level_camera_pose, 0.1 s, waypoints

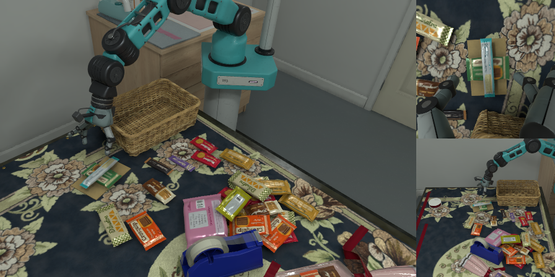R -284 683 755, -17 93 -32, -87 1 49, 73, tips 0 -44 122, 19 84 110, 0 44 124, -19 84 110. Camera 821, 4 64 77, 100 -7 0
R429671439483593468413501549073t500500500i500500500m500500500r500500500

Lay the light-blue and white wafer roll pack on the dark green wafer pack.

R430668440483593469413501549088t500490500i500502498m500508500r500502498
